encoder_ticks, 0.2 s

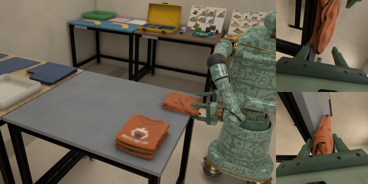R joints 111 5 -145 74 152 -154 -46, 542 -307 13, -14 -97 -19, 0 -19 98, 65. L joints 68 -5 -89 84 25 -16 124, 418 -307 15, 14 -97 -19, 1 -19 98, 65. Torso joints 184. Base. Camera 1683 -126 686, -81 -36 -45, -42 91 3
3308,2103,403,2889,3781,291,1526,65,2820,1987,1038,3007,2336,1869,3456,65,184,0,0,2048

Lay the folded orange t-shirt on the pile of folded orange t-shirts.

3316,2099,400,2895,3789,292,1527,58,2823,1989,1042,3017,2344,1858,3457,57,183,0,0,2048
